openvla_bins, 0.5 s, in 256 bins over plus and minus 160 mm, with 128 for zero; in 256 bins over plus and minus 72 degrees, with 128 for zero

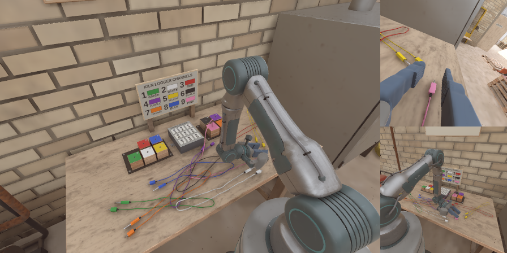R 382 131 924, 88 7 47, 38 49 -79, 41. Base. Camera 760, -3 -77 -64

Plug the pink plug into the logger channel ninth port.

124 148 143 129 128 127 60 128 128 128
